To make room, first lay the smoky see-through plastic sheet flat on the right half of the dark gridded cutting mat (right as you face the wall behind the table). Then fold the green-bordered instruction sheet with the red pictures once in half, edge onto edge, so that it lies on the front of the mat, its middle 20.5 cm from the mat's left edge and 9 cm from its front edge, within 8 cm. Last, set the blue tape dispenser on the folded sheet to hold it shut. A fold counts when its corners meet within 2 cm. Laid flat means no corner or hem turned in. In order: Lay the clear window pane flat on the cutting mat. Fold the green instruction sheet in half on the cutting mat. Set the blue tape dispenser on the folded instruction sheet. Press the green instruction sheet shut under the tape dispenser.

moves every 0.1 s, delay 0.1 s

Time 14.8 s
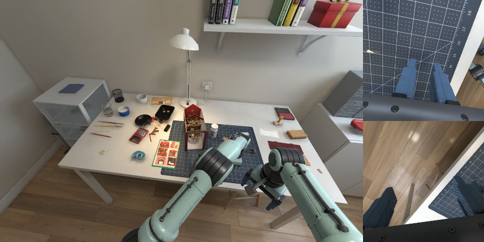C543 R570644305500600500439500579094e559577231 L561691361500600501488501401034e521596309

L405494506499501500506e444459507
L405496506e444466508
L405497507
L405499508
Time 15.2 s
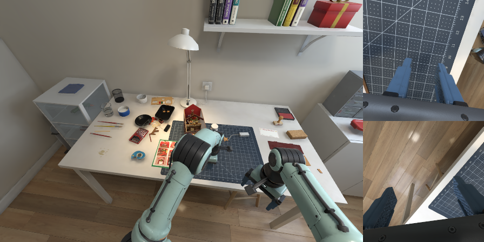C543 R570644305500600500439500579094e559577231 L532689363501600500487500401040e503584311

L405501509500500501500
L406504509
L406505509500500501503
L407507509
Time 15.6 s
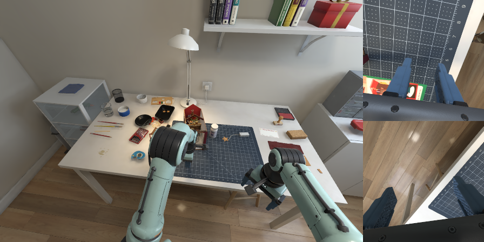C543 R570645305500600500439500579094e559577231 L502690365500600500487500401043e489580313

L411509509
L427515508500501500500
L446521506
L468525503
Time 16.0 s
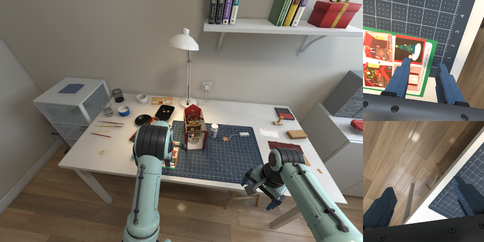C543 R570645305500600500439500579094e559577231 L479693368500600500487500401043e481580315

L484525502
L494518501
hold
hold
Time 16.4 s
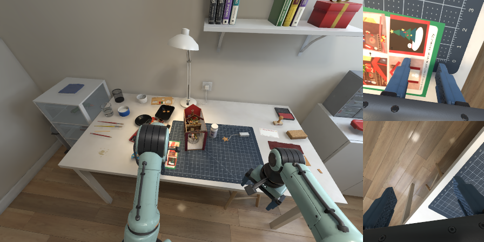C543 R570645305500600500439500579094e559577231 L473701368500600500486500401043e480585320

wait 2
L500501499
L500504499
L500508499
L500509499
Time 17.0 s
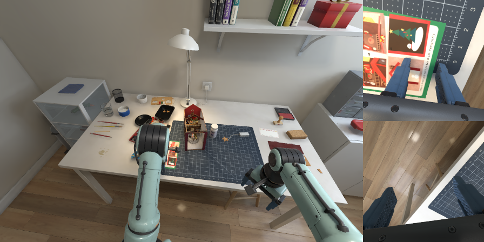C543 R570645305500600500439500579094e559577231 L473701368500600500486500401043e480585321

L500508500
L500507499
L500506499499500500493
L500505499
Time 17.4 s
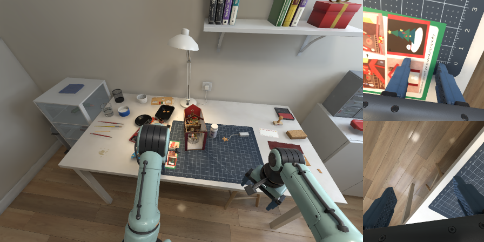C543 R570645305500600500439500579094e559577232 L473702369500600501486501401041e480585322

L500504498
hold
L500504498499500500493
hold
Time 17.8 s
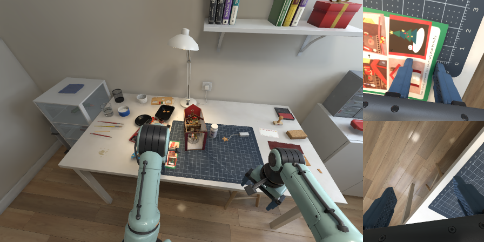C543 R570645305500600500439500579094e559577231 L473702369500600501486501401036e480585321

L500504498499500500497
hold
L500504497498500501493
hold
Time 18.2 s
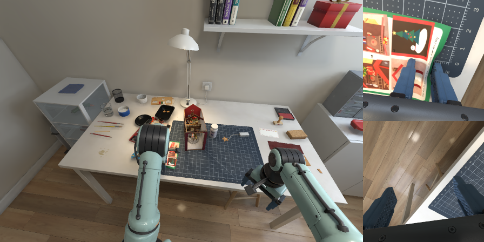C543 R570645305500600500439500579094e559577231 L474702369500600502486502401022e480585321

L500505497498500500493
hold
L499504497499500500497
hold
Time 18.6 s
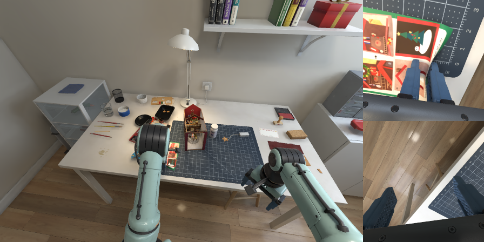C543 R570645305500600500439500579094e559577231 L474702369500600501486501401015e480585321

L499504497498500500494
hold
L500505498499500500497
hold
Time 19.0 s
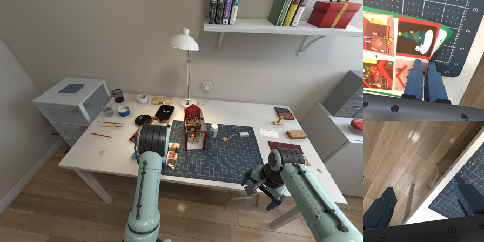C543 R570645305500600500439500579094e559577231 L473702368501600501486501401008e480585321

L500504498499500501497
hold
L500504500499500500497
hold
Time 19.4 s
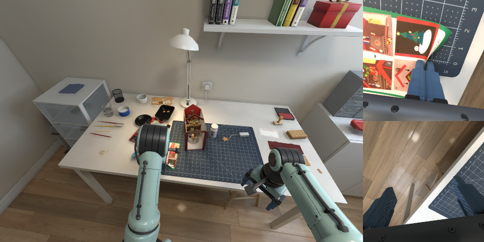C543 R570645305500600500439500579094e559577231 L474702368500600501486501401004e480585321

hold
hold
R499502503500498499500 L500495501499501500500
R498503506501496498492 L500485501
R495507511503491497500 L500465503498503500500
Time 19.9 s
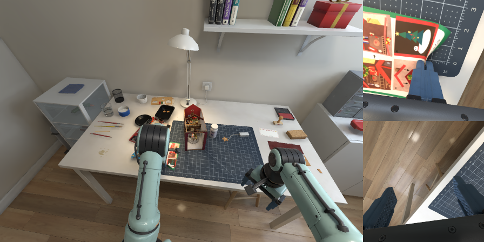C543 R570645305500600500439500579094e559577232 L474702368500600500486500401002e480585321

R494510515504487496486 L500446504498504501500
R492513520506482494500 L501432504497505501500
R490515524507479494493 L501426505497506501500
R489517526508477493500 L501424505496507501500
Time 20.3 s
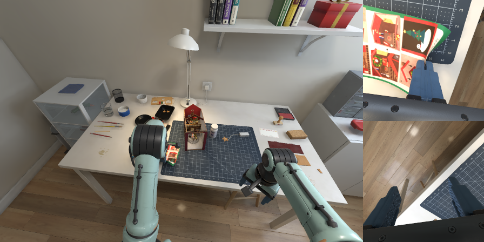C543 R568647309504600504430500571079e558578233 L474688369500600498482498402002e478579315

R489518527508476494492 L503425505495510501500
R489518527509476494500 L512431503493519502500
R489518527510476495493 L521440502492530504500
R489518527510476495500 L529455500491538505500
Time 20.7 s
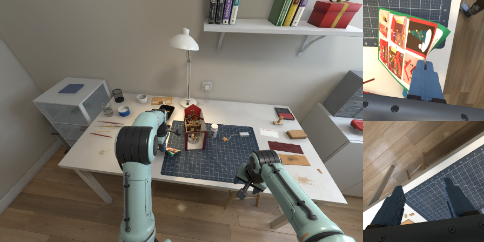C543 R565653317508599514414500551064e558579236 L475665371498600494472494404002e473573307

R489518527510476496492 L533469499491543506500
R489519527510476497500 L536482498491545507500
R489520527511476497493 L537489498491546508500
R489520527511476498500 L538493498493546509500
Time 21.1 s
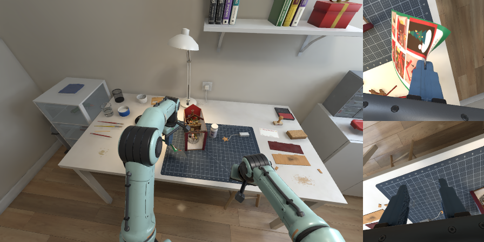C543 R561659327507596528403500524042e559582239 L486653371486598487431481430002e478574309

R489521527511476499492 L538494498494546510500
R489522527511476500500 L537495497496546511500
R489522527511476500493 L536495498497545511500
R489522527511476501500 L534499498498542511500
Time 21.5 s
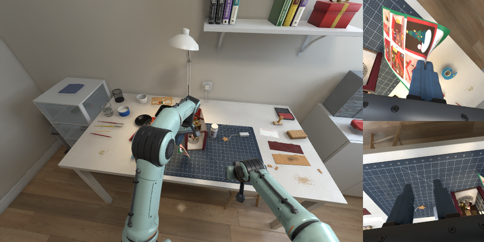C543 R557666335499592540400500498027e563588242 L497651370470595492409469473002e485576309

R489523526511477501493 L531505499499538509500
R490523526510477502500 L523516499499527505500
R490523526510478503493 L516525500500515499500
R490523525510478504500 L511528500499506490500
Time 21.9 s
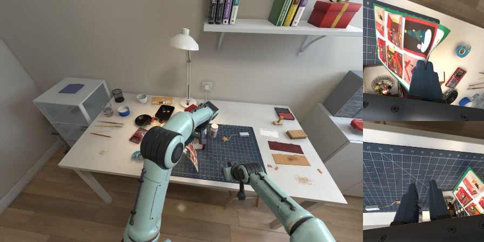C543 R554673343486587548404500472013e569598246 L507653370461592504408461509002e490576309

R490523525510478504495 L511528500498502481500
R490522525509478504500 L512525499496501470500
R490522524509479504494 L513522498495500462500
R491521522508481505500 L513521498494500456500
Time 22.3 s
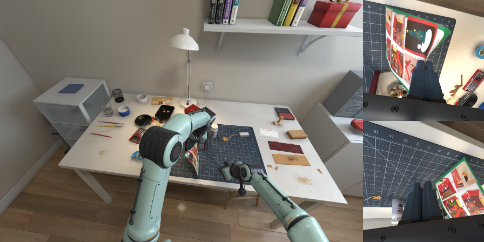C543 R550680351471581551413500450000e575613251 L510662369481598502403481513002e484575309

R492519520507483505500 L512521499494500454500
R494515515505486504500 L511525500494499453500
R497511510504490503500 L510528501495499454500
R498506506 L510533502496499458500
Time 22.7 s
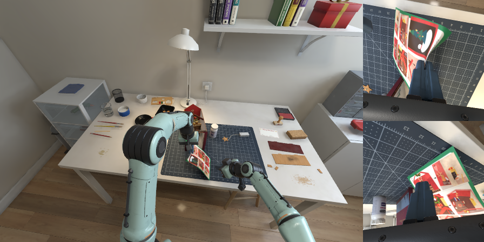C543 R548686357457575550424500435000e575627255 L514669368529595494405530513002e475576311

L511535502497498465500
L511534502498498474500
L510529501499499482500
L507519501
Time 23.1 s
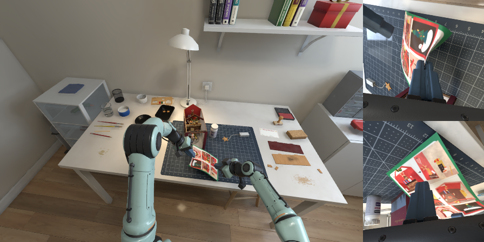C543 R548687358455574550426500433000e575629256 L518680368561579491422562510002e473584320

L504510500
L502504500500500498500
hold
hold
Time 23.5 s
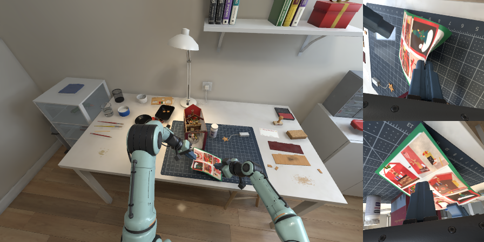C543 R548687358455574550426500433000e575629256 L519684369566575491426567510002e473586322

hold
L499496500501500504500
L498490500501500510500
L496481500502500521500
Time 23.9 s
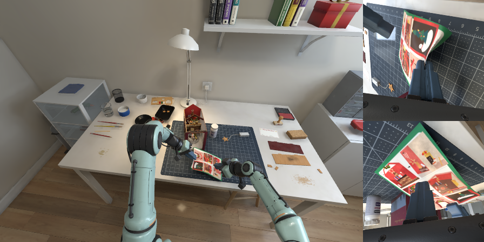C543 R548687358455574550426500433000e575629256 L519684369566575491426566510002e473586322

L494472500504500531500
L492465501505500540500
L491460503507500544500
L489459505508500547500
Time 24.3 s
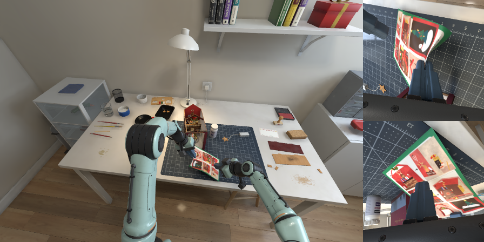C543 R548687358455574550426500433000e575629256 L517675368537593493408538512002e478577312

L488459506508499548500
L487462506509499549500
L488464505509499549500
L489468505508499548500
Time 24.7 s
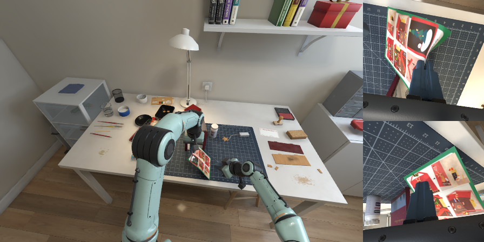C543 R548687358455574550426500433000e575629256 L514663369488599500402488514002e488576309

L490472503507499546500
L492478502506500538500
L494484501504500528500
L497491500503500517500
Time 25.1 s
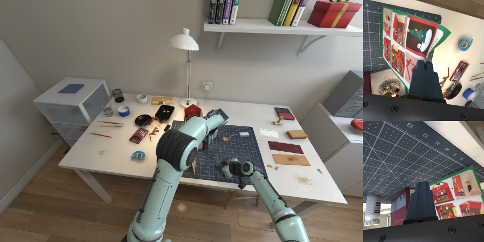C543 R548687358455574550426500433000e575629256 L511655370445583507417445511002e502582309

L498496500
hold
hold
hold
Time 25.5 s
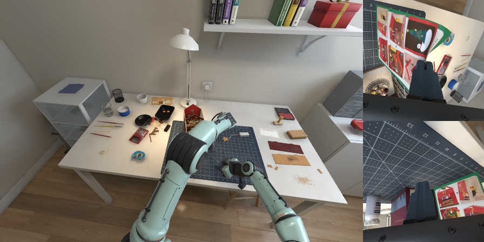C543 R548687358455574550426500433000e575629256 L510653370436577508424436509002e504583309

L500500500
hold
hold
L500507499502502500500
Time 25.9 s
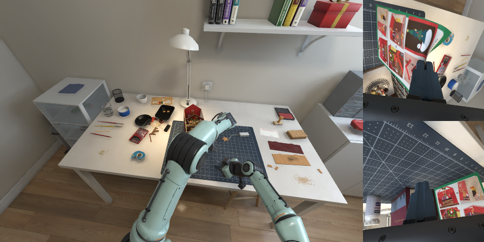C543 R548687358455574550426500433000e575629256 L510653370436577508424436510002e504583309

L502514499503504499500
L505521498503504496500
L508524498502503492500
L512526498500502485500
